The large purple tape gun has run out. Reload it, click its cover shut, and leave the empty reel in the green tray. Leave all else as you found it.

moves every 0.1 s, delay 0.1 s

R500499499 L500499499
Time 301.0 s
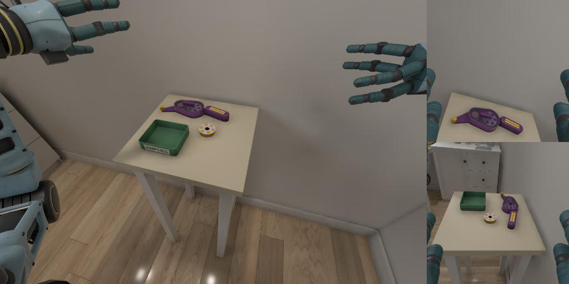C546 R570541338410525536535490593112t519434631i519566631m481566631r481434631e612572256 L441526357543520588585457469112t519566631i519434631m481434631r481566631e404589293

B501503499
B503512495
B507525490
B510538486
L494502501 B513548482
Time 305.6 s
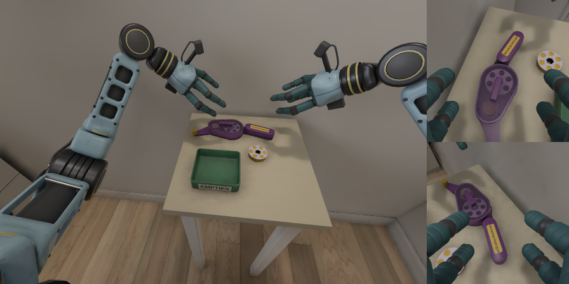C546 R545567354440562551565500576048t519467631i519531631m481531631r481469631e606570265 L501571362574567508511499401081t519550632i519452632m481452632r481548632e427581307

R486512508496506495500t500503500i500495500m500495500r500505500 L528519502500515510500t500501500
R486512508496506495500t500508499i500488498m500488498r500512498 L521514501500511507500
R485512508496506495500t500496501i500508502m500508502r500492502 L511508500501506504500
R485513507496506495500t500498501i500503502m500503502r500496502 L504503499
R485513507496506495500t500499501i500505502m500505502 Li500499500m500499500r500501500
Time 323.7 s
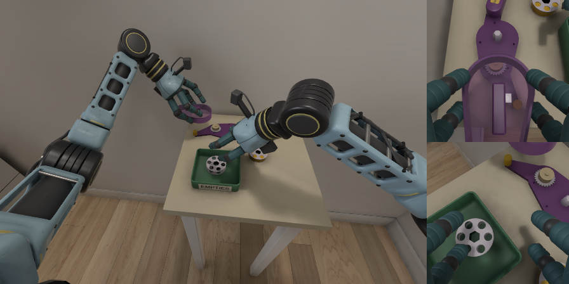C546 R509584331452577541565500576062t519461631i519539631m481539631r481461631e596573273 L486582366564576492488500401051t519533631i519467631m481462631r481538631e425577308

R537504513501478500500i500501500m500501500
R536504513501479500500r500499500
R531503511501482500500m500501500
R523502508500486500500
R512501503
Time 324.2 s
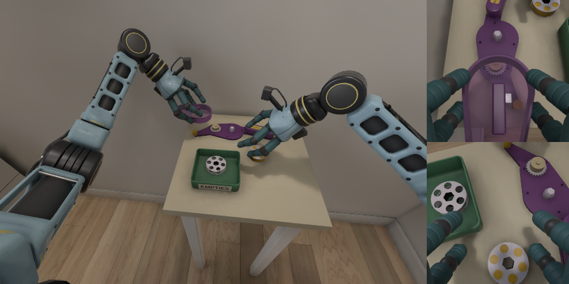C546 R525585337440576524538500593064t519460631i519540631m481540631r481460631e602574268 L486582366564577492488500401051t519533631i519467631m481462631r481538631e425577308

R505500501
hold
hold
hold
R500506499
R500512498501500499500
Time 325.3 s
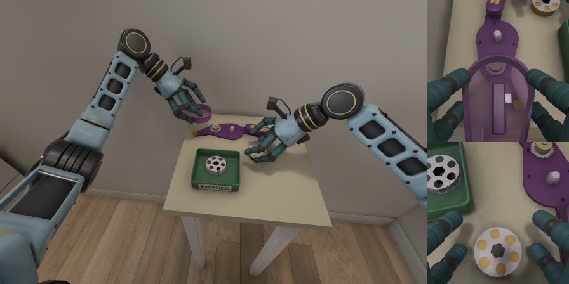C546 R529594338439577520531500595064t519460631i519540631m481540631r481460631e603576266 L486582366564577492488500401051t519533631i519467631m481462631r481538631e425577308

hold
hold
Rt500505500i500495500m500495500r500505500
hold
Ri500495500m500495500
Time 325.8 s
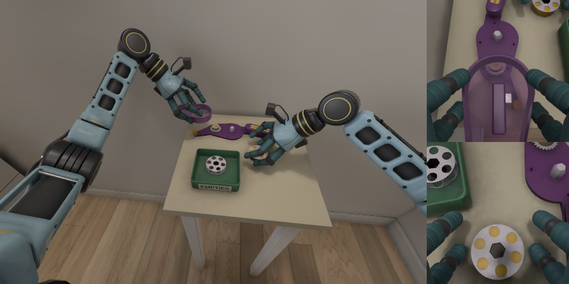C546 R529596338439577520531500595063t519461631i519540631m481540631r481460631e603577265 L486582366564577492488500401051t519533631i519467631m481462631r481538631e425577308

Rt500505500i500495500m500495500r500505500
Rt500505499i500493499m500493499r500507499
Rt500515497i500478495m500478495r500523495
Rt500505499i500493499m500493499r500507499
Rt500497501i500504501m500499500r500501500
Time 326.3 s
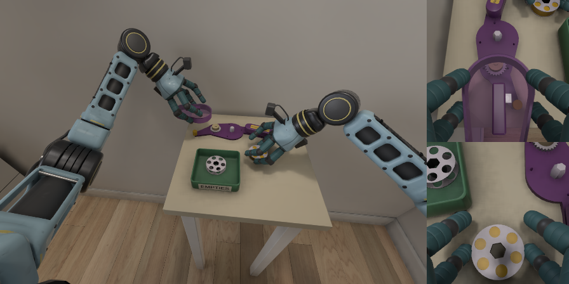C546 R529596338439577520531500595042t519471630i519529630m481532631r481468631e603577265 L486582366564577492488500401051t519533631i519467631m481462631r481538631e425577308

Ri500510502
R500499499t500495501r500501500
Rm500498500
Rr500502500
R500498499
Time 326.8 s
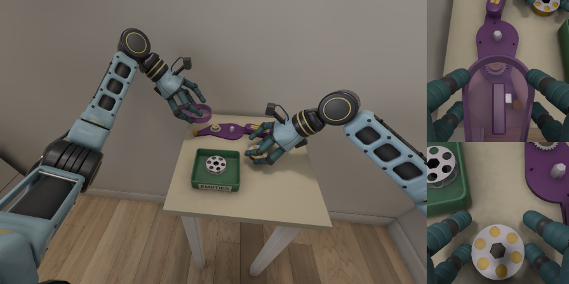C546 R529596338439577520531500595047t519468631i519531631m481533631r481466631e603577265 L486582366564577492488500401051t519533631i519467631m481462631r481538631e425577308

R500493499m500497500r500503500
R500485499
R498472501
R495462506500499500500m500497500r500504500
R486467519m500496500
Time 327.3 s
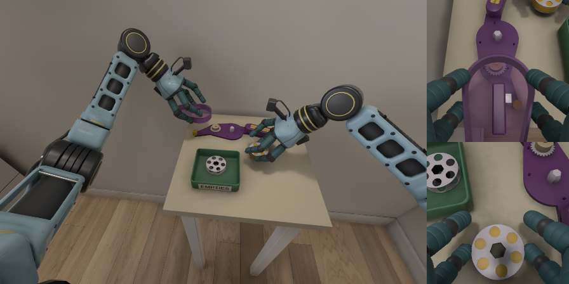C546 R528592338439577520531500595048t519468631i519532631m481533631r481467631e602575267 L486582366564577492488500401051t519533631i519467631m481462631r481538631e425577308

R477480532500498500500
R470493542500498500500
R468499546501498500500r500504499
R469503544501498500500m500496499
R472507539m500495499r500505499
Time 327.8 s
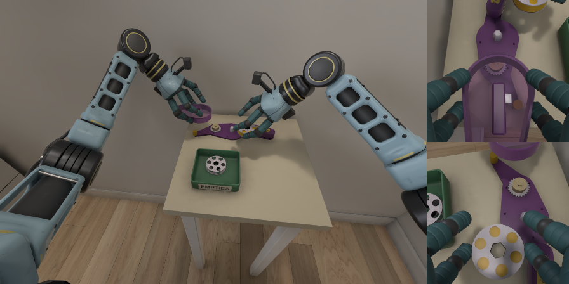C546 R519583351439577518528501596048t519468631i519532631m481533631r481467631e589569279 L486582366564577492488500401051t519533631i519467631m481462631r481538631e425577308

R481512526
R490514514
R498511504
Rr500505499
Rm500495499
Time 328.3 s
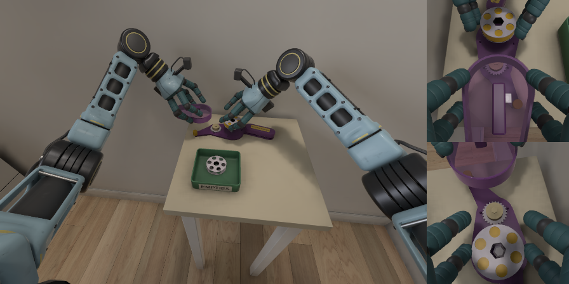C546 R512588363438577517527500596048t519468631i519532631m481533631r481467631e576566286 L486582366564577492488500401051t519533631i519467631m481462631r481538631e425577308

R500500499m500494499r500506499
hold
R500500499
R501503499
R501507499
R501509499
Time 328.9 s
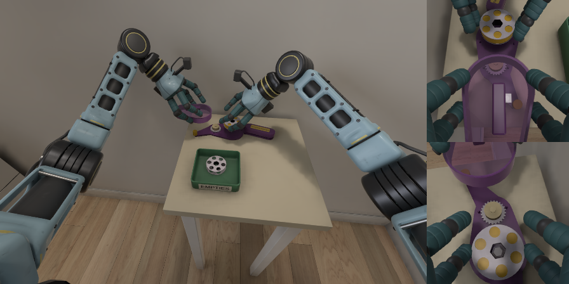C546 R512589363438577518527500596048t519468631i519532631m481533631r481467631e576567286 L486582366564576492488500401051t519533631i519467631m481462631r481538631e425577308

R501510498
R501510498m500493499r500507499
R501510498
R500508499
R500506499
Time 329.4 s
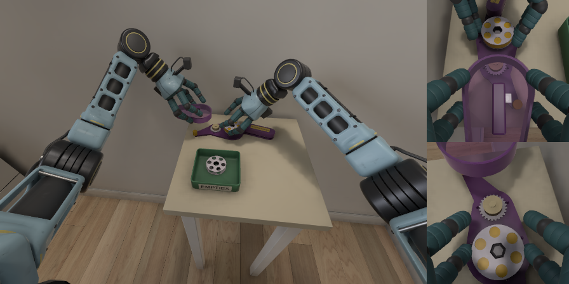C546 R512593363438577518527500596048t519468631i519532631m481533631r481467631e577569285 L486582366564576492488500401051t519533631i519467631m481462631r481538631e425577308

hold
hold
hold
Rt500493500i500508500m500501500r500499500
Rm500502500r500498500
Rt500494500m500503500r500497500
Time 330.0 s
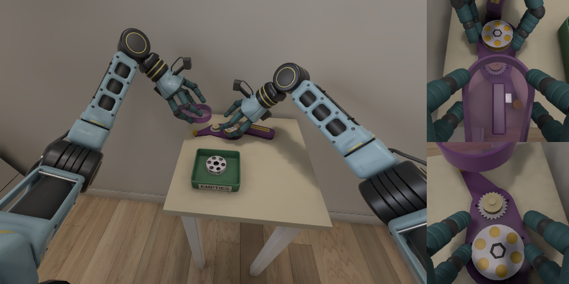C546 R512595363438577518527500596050t519467631i519533631m481533631r481467631e577570285 L486582366564576492488500401051t519533631i519467631m481462631r481538631e425577308

Rm500504500r500496500
Rm500505500r500496500
Rr500496500
R501495499
R501487499
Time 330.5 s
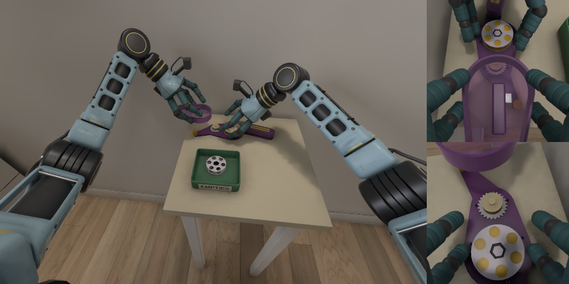C546 R512595363438577518527500596062t519461631i519539631m481538631r481462631e577570285 L486582366564576492488500401051t519533631i519467631m481462631r481538631e425577308

R504476497t500498500i500502500m500502500r500498500
R510467493e508485501
R521466488t500496500i500504500m500504500r500496500e518486497
R533472483m500504500r500496500
R541480479t500495500i500506500m500506500r500494500 L505500498
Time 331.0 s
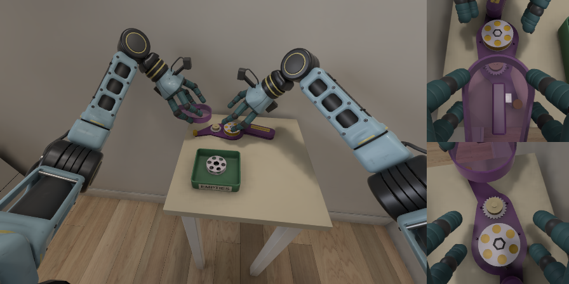C546 R515585361439577518527499596066t519459631i519541631m481541631r481460631e580566285 L486582366564576492488500401051t519533631i519467631m481462631r481538631e425577308

R546484477 L514500498
R546484476t500494500i500506500m500506500r500494500 L529501496
R546485476 L546502494
R542486479t500496500i500504500m500504500r500495500 L556505493500499500500
R534489483m500503500r500497500 L557507493
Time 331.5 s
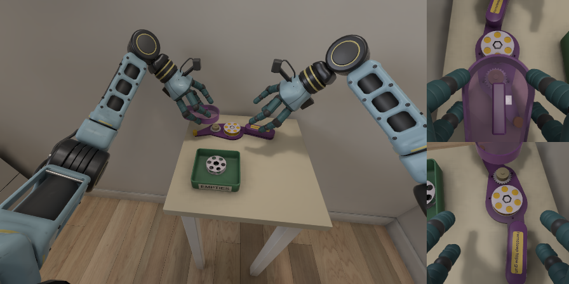C546 R533577352439577519528499596080t519452631i519548631m481548631r481452631e594566277 L494583365564577492488500401051t519533631i519467631m481462631r481538631e429577309

R522493488 L545511494
R511496493 L526516496
R503498497 L511516498
L502510499
hold
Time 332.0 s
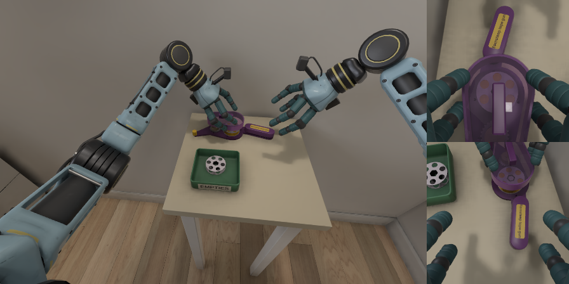C546 R543574347438577518528499596084t519450631i519550631m481550631r481450631e600566272 L511588363564577492489500401051t519533631i519467631m481462631r481538631e438579309

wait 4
R499500499
L499499499
hold
R499499499
hold
hold
hold
L499504499
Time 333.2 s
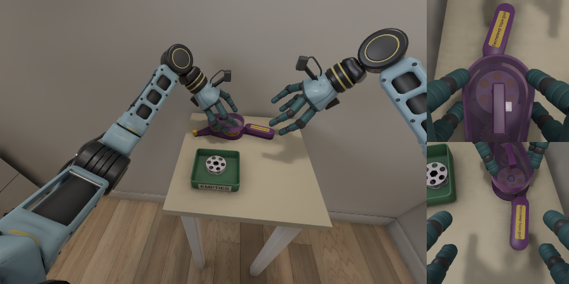C546 R543574347438577518527500596084t519450631i519550631m481550631r481450631e600566273 L512589363564577493489500401051t519533631i519467631m481462631r481538631e438580309

L500509499
L500514499
L500514500
L500513499
L500511499
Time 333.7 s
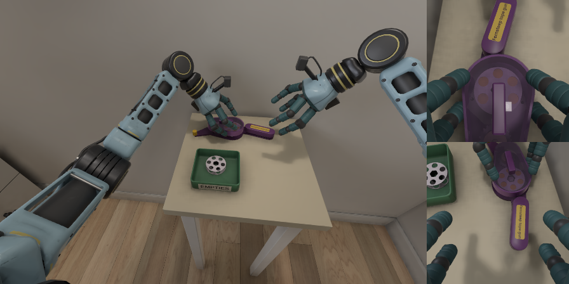C546 R543574347438577518527500596084t519450631i519550631m481550631r481450631e600566273 L512594363564576492489500401051t519533631i519467631m481462631r481538631e438582308

L501510499
L502510499
L502511499
L503513499
hold
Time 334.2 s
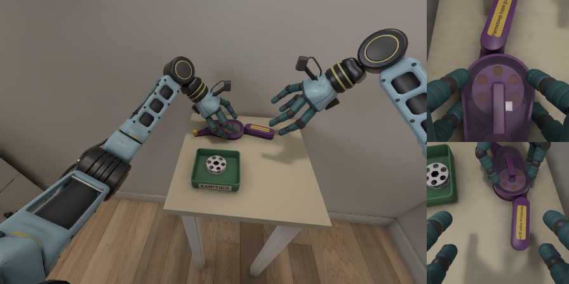C546 R543574348438577518527499596084t519450631i519550631m481550631r481450631e600566273 L512596364564576493489501401051t519533631i519467631m481462631r481538631e438583308

L503511499
L501507499
L500502499
L499498499
L499494499
L499494499
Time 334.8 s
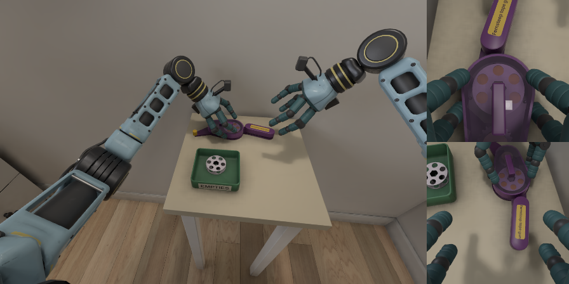C546 R543574348438577518527500596084t519450631i519550631m481550631r481450631e600566273 L512596363563577493489500401051t519533631i519467631m481462631r481538631e438583308

hold
L499496498
hold
hold
hold
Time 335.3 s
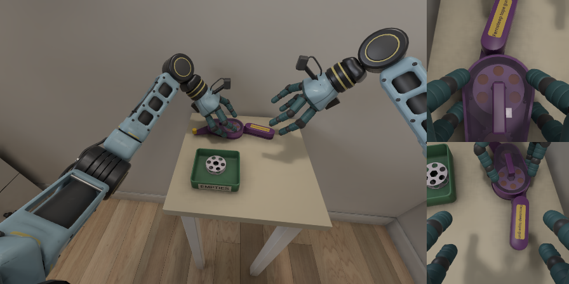C546 R543574347438577518527500596084t519450631i519550631m481550631r481450631e600566272 L512594363564577493489500401051t519533631i519467631m481462631r481538631e438582308

L499501499
L499503499t500508500i500492500m500538489r500462489
L499503499t500520500i500480500m500527496r500473496
Lt500520500i500480500m500522499r500478499
Lm500520500r500480500
Lm500517500r500483500
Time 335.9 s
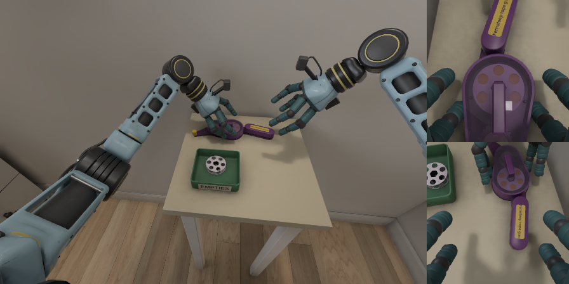C546 R543574347438577518527500596084t519450631i519550631m481550631r481450631e600566273 L511595363564577493489500401086t519552631i519450631m481461632r481539632e438583308

Lm500514500r500486500
Lm500511500r500489500
Lm500508500r500492500
Lm500505500r500495500
Lm500502500r500498500
Lm500499500r500501500
Lm500497499r500504499
L501499499m500494499r500506499
L500492499m500492499r500509499
L499483499i500499500m500489498r500511498
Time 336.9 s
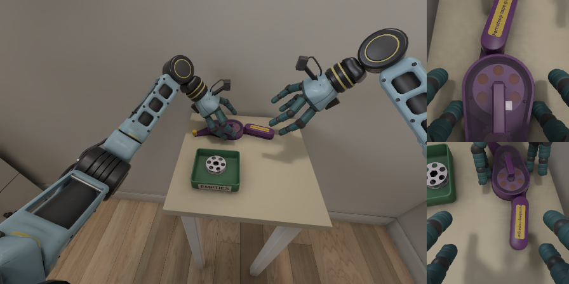C546 R543574347438577518527500596084t519450631i519550631m481550631r481450631e600566273 L512595363564577492489500401093t519555631i519446631m481456633r481544633e438583308

L495471497m500490499r500510499
R500499498t500497500i500503500m500502500r500498500 L490462494t500502500i500498500m500491499r500508499e494484506
R503495496 L477458489i500498500
R507489492t500495500i500505500m500505500r500495500 L465458483500499500500t500503500i500497500m500495499r500505499
R511484489 L456460480e467492498
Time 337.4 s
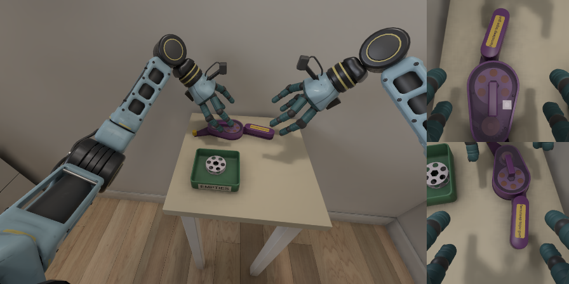C546 R543574347438577518527500596089t519447631i519552631m481552631r481449631e600566272 L507582361564577493489500401096t519556631i519444631m481444632r481555631e436578309

R514481486t500495500i500506500m500506500r500494500e510491493 L453462478t500503500i500496500m500496500r500504500e458486496
R515480485 L453464478e453478495
R515479485t500495500i500505500m500505500r500494500 L455466479t500502500r500502500e455476493
R514481487r500496500 L463473483m500499500r500501500e465481492
R512484489i500502500 L474480488t500501500e477485494
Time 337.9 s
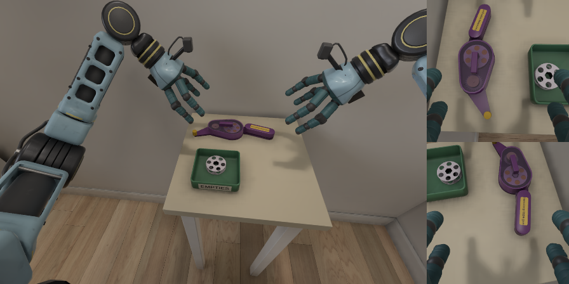C546 R549565341438577518528499596103t519440631i519559631m481559631r481441631e604562269 L487566352564577494490501400104t519560631i519440631m481440631r481560631e418572308

R508489493m500501500 L486489493500500500500
R504495496
hold
hold
hold
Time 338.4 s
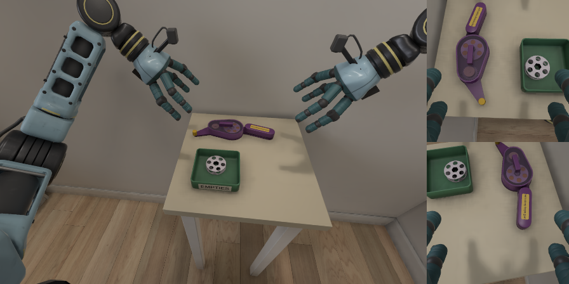C546 R552562339438577518527500596105t519439631i519560631m481560631r481439631e606561268 L482562350564577494490501400105t519561631i519439631m481440631r481560631e411568306

hold
hold
hold
hold
hold
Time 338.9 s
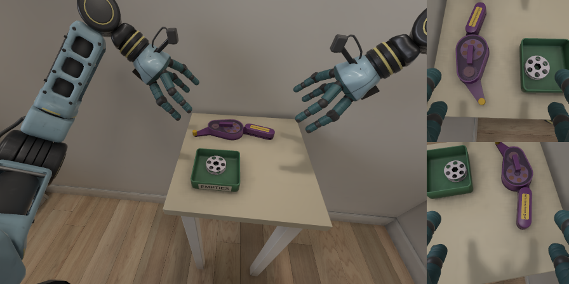C546 R552562339438577518527500596105t519439631i519560631m481560631r481439631e606561268 L482562350564577494490501400105t519561631i519439631m481440631r481560631e411568306

done
